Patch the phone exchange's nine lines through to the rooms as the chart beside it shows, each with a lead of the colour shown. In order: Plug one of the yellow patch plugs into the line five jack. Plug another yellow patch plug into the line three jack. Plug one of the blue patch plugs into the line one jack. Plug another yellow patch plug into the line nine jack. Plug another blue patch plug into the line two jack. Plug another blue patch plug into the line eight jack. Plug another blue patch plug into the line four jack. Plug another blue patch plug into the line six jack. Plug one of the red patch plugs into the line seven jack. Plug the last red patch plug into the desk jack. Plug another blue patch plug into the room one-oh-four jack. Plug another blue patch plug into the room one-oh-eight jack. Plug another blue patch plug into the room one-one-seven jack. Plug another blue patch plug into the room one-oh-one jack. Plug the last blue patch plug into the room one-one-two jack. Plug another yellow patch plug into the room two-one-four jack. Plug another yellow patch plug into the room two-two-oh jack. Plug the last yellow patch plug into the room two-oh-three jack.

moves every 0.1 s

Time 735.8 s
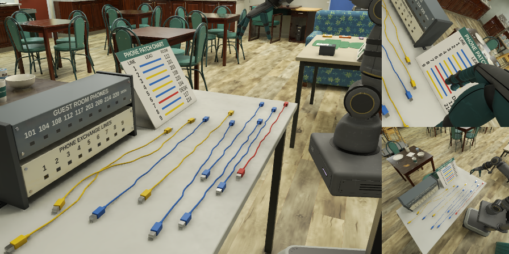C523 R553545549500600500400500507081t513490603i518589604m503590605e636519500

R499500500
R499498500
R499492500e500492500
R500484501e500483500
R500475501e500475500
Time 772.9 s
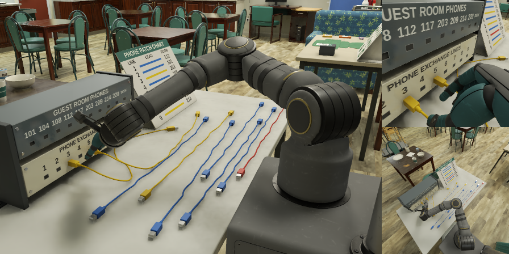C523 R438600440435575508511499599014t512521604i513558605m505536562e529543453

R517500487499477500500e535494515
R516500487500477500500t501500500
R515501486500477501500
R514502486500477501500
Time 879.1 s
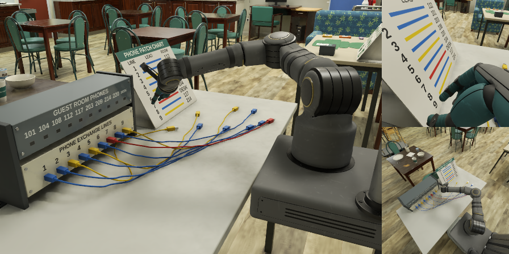C523 R470594527445576533552501586013t512521605i513558606m505536562e561546491

hold
hold
hold
R501500500
R505500501499498498500
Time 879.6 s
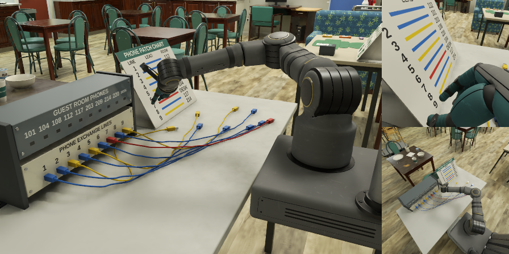C523 R470595527445577533552501586013t512521605i513558606m505536562e561546491

R511500503498496497500
R520499505497492494500
R527499507496489492500
R535500508495486489500
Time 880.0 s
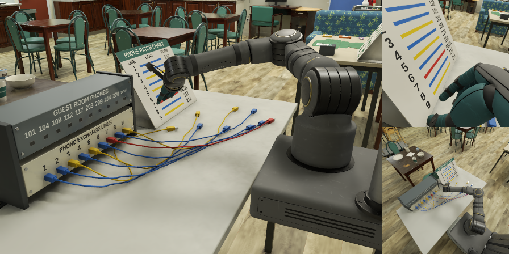C523 R475595528447580527545500589013t512521605i513558606m505536562e567544492

R540500509494484487500e543489499
R544500510494483486500e544490497
R545500510495483485500e544489494
R545500510496482484500e540489492
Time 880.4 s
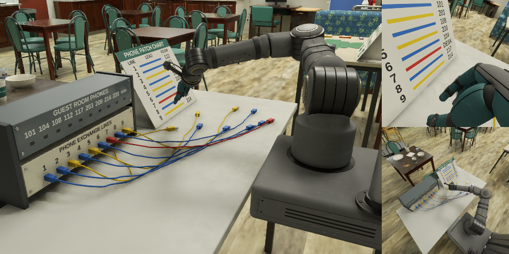C523 R489595531456589513528500596013t512521605i513558606m505536562e581540491

R544500510497482484500e537489490
R544500510497482484500e534490489
R544500509498482484500e532490488
R544500509499482484500e530490487
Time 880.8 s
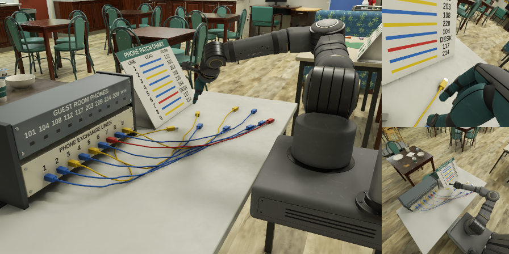C523 R504596534472596502508500600013t512521605i513558606m505536562e593537488

R544500509500482484500e528492487
R544501509500483484500
R544501509501483484500
R544501509502482484500
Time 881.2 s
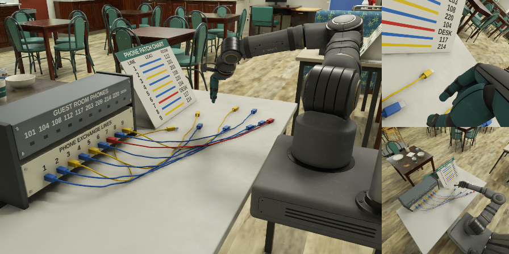C523 R520596537489599499488500599013t512521605i513558606m505536562e602534483

R544501508503482484500
R544501508504482484500e522493483
R544502508504482484500e523495482
R544502508505482485500
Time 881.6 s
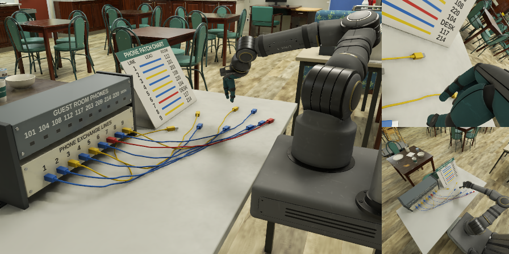C523 R535596540507600503468500595013t512521605i513558606m505536562e610531478

R544502508506482485500
R544502507507483485500
R544502506508483486500e520495478
R544503507508483486500e521497477
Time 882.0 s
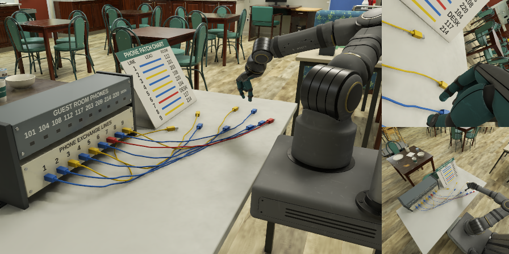C523 R550597542522597513449500586013t512521605i513558606m505536562e616529471

R544506506509482487500
R543511506509482487500
R540517505510483488500
R530522504510484489500
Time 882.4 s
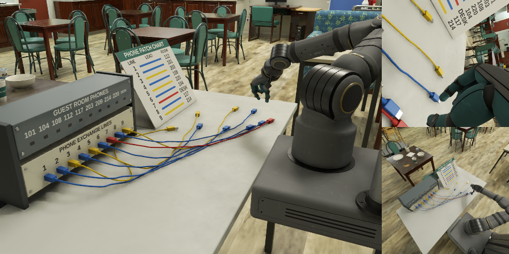C523 R565600545531591529433500574013t512521605i513558606m505536562e623529463

R519526502508487491500e507506495
R509524501506489493500e504508500
R503519500505492495500e503509502
R500512500
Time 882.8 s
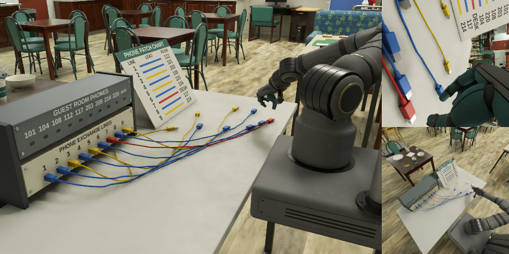C523 R570607546534585541423500564013t512521605i513558606m505536562e625531462

hold
hold
hold
hold
R501507501500499500500e499501502
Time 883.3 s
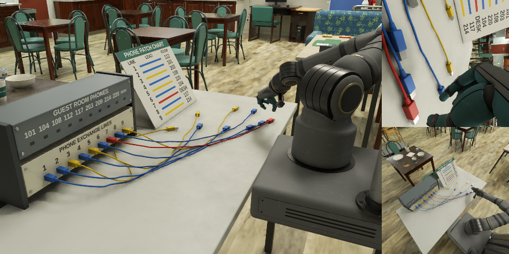C523 R570609546534584543422500563013t512521605i513558606m505536562e625533462

R502514503500498500500e497501505
R504524505500497500500
R505529505500496500500
R504528504500496500500
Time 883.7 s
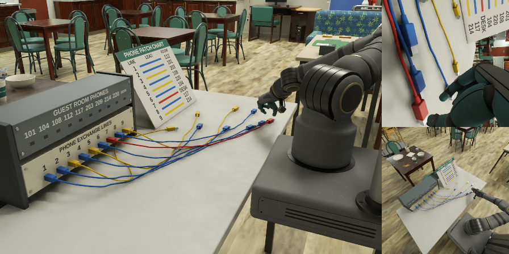C523 R571615547533584543420500561013t512521605i513558606m505536562e625535464

R502521502
R500512501500498500500
hold
R499502500
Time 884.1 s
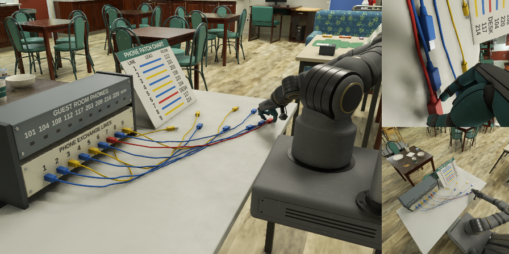C523 R572621548532584544419500558013t512521605i513558606m505536562e626539465

hold
hold
hold
Rt501506500i500494500
hold
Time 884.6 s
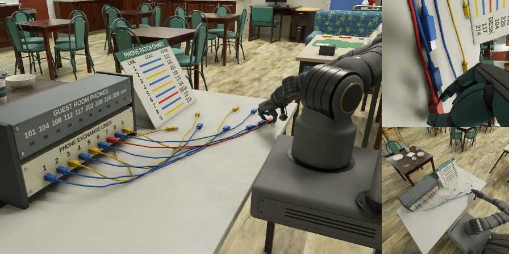C523 R572621548531584544419500558009t513524605i513555606m505536562e626539465

Rt500506500i500494500
Rt500506500i501494500
Rt500503499i500497499
Rt501506498i501493498m500500499
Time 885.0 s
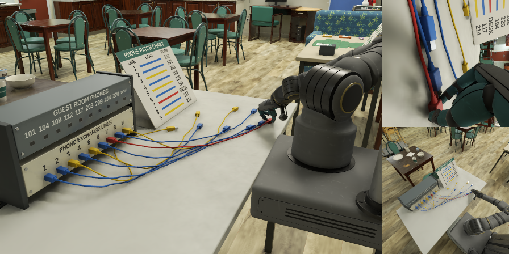C523 R572621548531584544419500558005t513526605i513552606m505536562e626539465

Rt501510496i502489496m500500497
Ri502490497
Rt501511497i502489497m500500497
Rm500500497
hold
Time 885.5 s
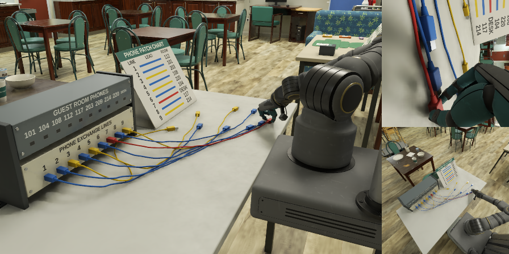C523 R572621548531584544419500558004t513527605i514551606m505537558e626539465

hold
R498492499500499500500m500500497
R497483497500498500500e492476497
R495471495500493500500e486459493
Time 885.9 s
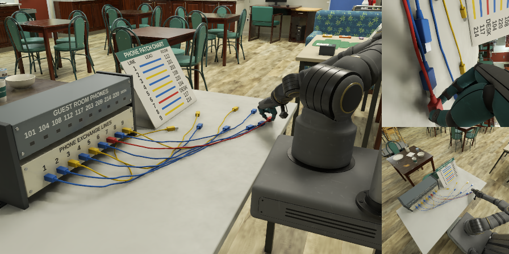C523 R571618547531584545418500557004t513527605i514551606m505537555e625536465

R493461493500488500500m500501498e477445489
R487454490500483500500e468436484
R481450486500479500500
R471454481499477500500
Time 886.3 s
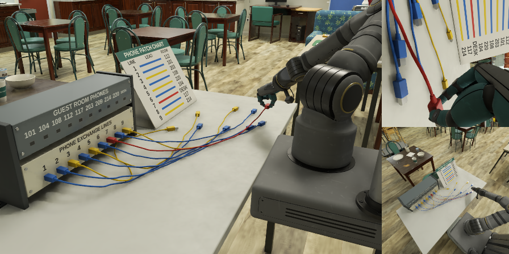C523 R567603544522584550408499540005t513527605i514551606m505538553e617517460

R462460478499476500500
R454470476499476500500
R449478474500475500500
R447485474500475500500e480487498
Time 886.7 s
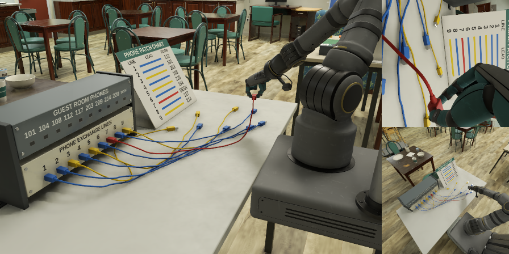C523 R552593536507584554401500514005t513527605i514551606m505538553e605505455

R446488473500475501500e481491501
R446490474500476501500e481493504
R445490474500476501500e482495506
R446490474499476500500e483496508
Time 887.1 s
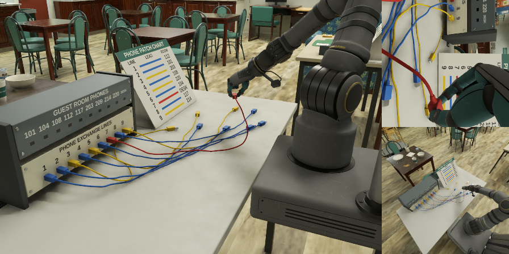C523 R534590527492584554401499486005t513527605i514551606m505538553e599502456

R446491474499476500500t503511497e482498510
R446491474499476500500
R445491474500476501500
R445490474500475501500
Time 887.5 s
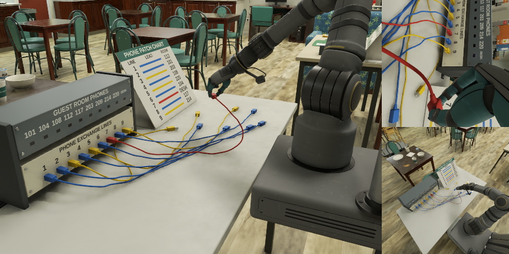C523 R516587519477584549408499460005t514527605i514551606m505538553e593502460

R446490474500475501500
R446490474500475500500
R446491475500476500500
R445491475500476500500
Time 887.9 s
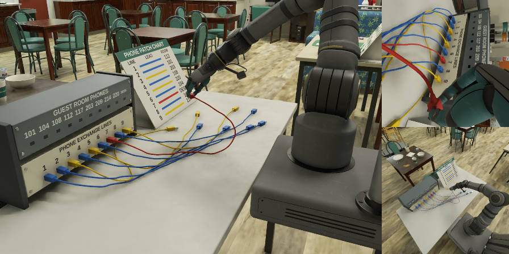C523 R497583510464584541423499436005t514527605i514551606m505538553e586504465

R445491475499476500500
R444492477499476500500
R443493479500476501500
R442497486500476501500
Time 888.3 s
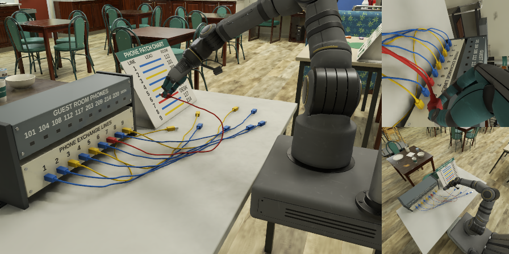C523 R479581502454584529444498417005t514527605i514551606m505538553e575508472

R442502492500477501500
R447507500500479500500
R454511506500482500500
R465512509500487500500
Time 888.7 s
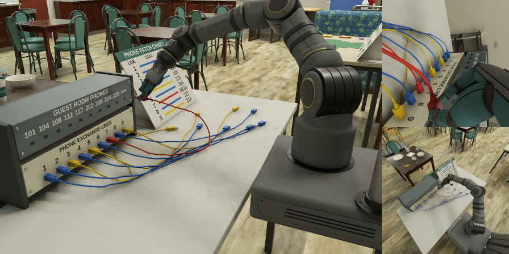C523 R461583501449584517465498406005t514527605i514551606m505538553e559520480

R475510509
R486506507501497501500
hold
R498501502
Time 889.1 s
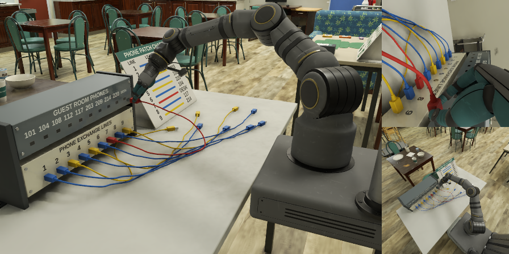C523 R456585503448584515470498405005t514527605i514551606m505538553e551528482

R500500501500500500500
R500500500
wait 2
R497499502
R493499503
R491499504
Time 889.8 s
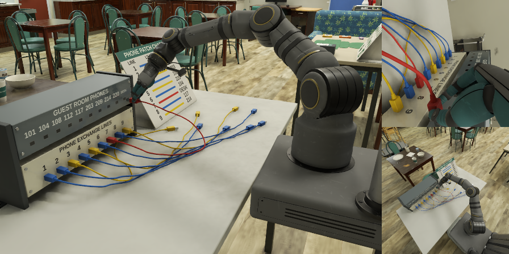C523 R456585504448584515470498405005t514527605i514551606m505538553e550529482

R491499504
R491500505
R492500504
R494500503
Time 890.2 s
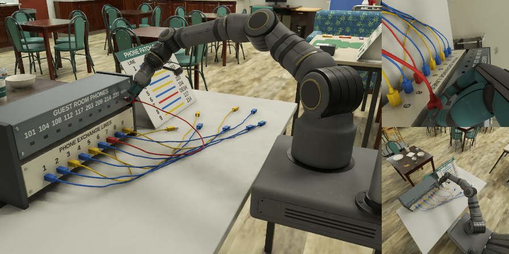C523 R453585505448584515470498405005t515527605i514551606m505538553e547532482

Rt500510497i501489496
hold
hold
hold
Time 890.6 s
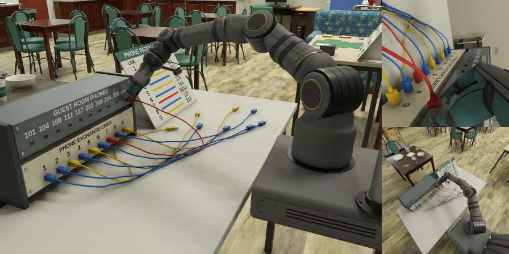C523 R452585505448584515470498405004t515527605i513551606m505538553e546532482

R497500503t500518494i503482493
Rt501527488i505473486m500500501
R497501503t501531485i505469483
Ri505469482m500500499
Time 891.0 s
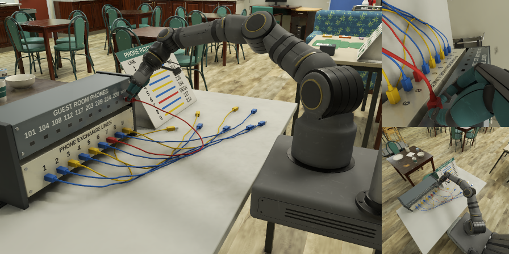C523 R452585506448584515470498405003t515528605i514550606m505538554e546533482

Rm500500499
hold
hold
R497500502
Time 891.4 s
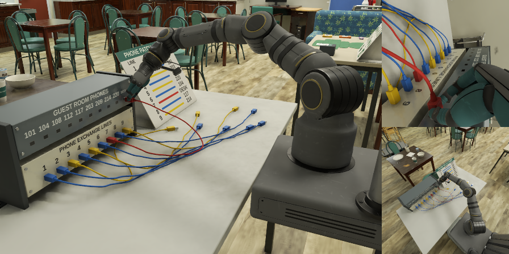C523 R452585506448584515470498405003t515529605i513550605m505538553e546533482

R496500503
R495501504
R494501504
R494501505
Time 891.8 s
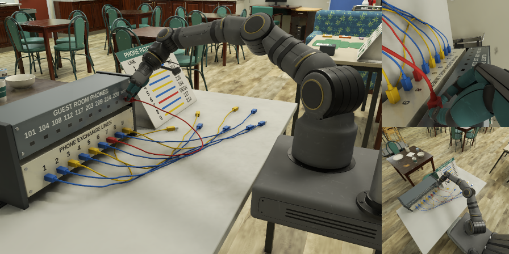C523 R451585506448584514470498405003t515529604i513550605m505538553e545534481

R494501505500501501500
R494502505
R493502505
R493502506
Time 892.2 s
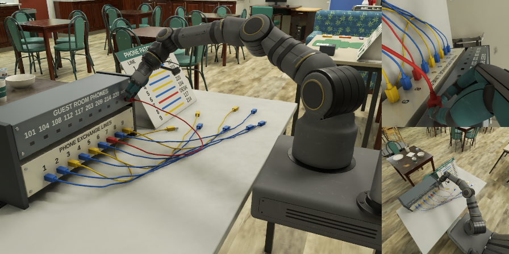C523 R451585506448584514470497405003t516529604i513551605m505538553e544535481

R493502506
R493502506
R493502506
hold
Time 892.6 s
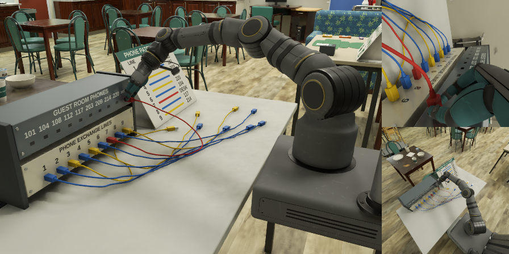C523 R451585507448584514470497405002t518530604i513551606m505538553e543536481

R493502505
hold
hold
hold
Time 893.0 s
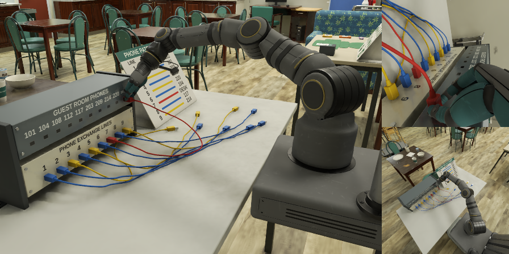C523 R450585507448584514470497405002t518530604i513551606m505538553e542536481

hold
hold
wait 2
R500500501t499516494i503483494
R502499499t500501500i500499500
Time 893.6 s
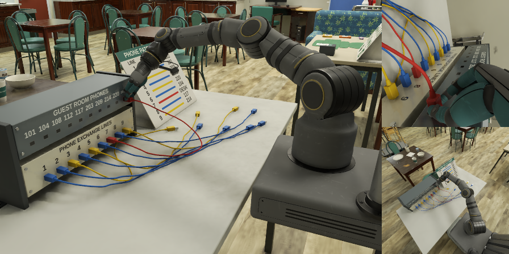C523 R450585507447584514470497405003t518530604i513552606m505538553e542536481

R503497499t500499500i500501500
R503493498t500498500i499501500
R506485497i500501499
R511476494500501500500t500498499i500502499
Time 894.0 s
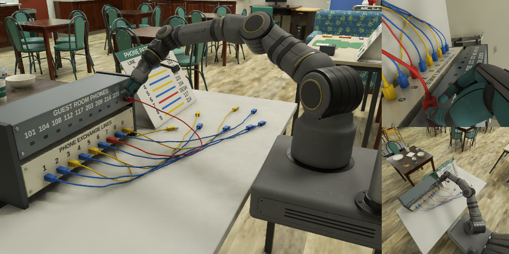C523 R451582506447584515469497405006t518527604i513554606m505538553e545533481

R525475489500507500500t498494500i500504500m500499503
R539479484500513500500t497494500m500498504
R550488486500519500500t496496501i500502500m500499506
R554497491500522499500t497498500m500500505
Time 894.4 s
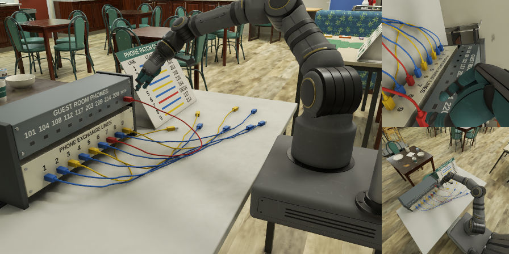C523 R463575503450583523455498411013t515522604i513558606m505536558e559518479

R554505500500523499500t498499500m500500503
R553509507500523499500m500500502
R552511512500523499500t499500500m500500502
R550512516500524499500
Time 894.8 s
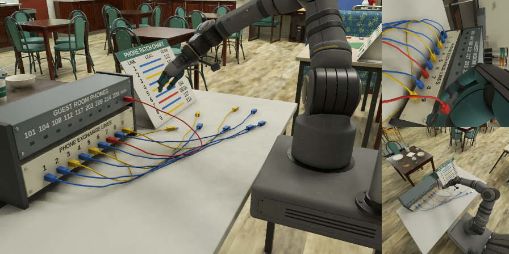C523 R481578505458583536433498426013t513521604i513558605m505536561e574507471

R549513518499524499500
R548513519499524499500m500501501
R548513519500524500500
R548512519500524500500
